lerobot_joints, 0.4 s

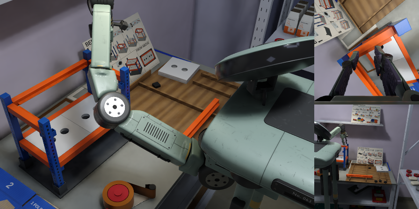R joints -29 114 58 70 79 112 76, 766 -119 383, 21 -15 -97, -76 59 -25, 36. Torso joints 616. Base. Camera -3 693 1043, 42 -65 -63, -83 -56 2
{"j1.pos": -28.8, "j2.pos": 114.3, "j3.pos": 58.1, "j4.pos": 70.4, "j5.pos": 78.6, "j6.pos": 112.1, "j7.pos": 76.1, "grip.pos": 30, "t1.pos": 616.2, "forward.pos": 0.0, "left.pos": 0.0, "turn_left.pos": 0.0}

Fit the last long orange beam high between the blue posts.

{"j1.pos": -21.2, "j2.pos": 113.5, "j3.pos": 59.5, "j4.pos": 74.5, "j5.pos": 77.8, "j6.pos": 113.2, "j7.pos": 96.9, "grip.pos": 30, "t1.pos": 616.2, "forward.pos": -0.1, "left.pos": 0.0, "turn_left.pos": 0.0}
